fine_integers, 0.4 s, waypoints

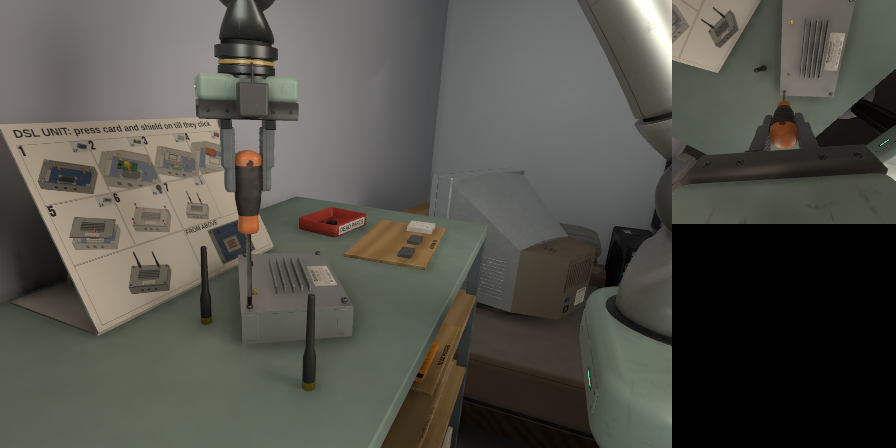R 547 206 217, 0 0 -100, -70 -71 0, 31. Base. Camera 228 651 322, 39 -88 -28, -91 -42 4
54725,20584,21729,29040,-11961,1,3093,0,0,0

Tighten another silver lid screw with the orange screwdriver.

54932,20533,21474,20500,-23824,36,2179,-1,-4,0
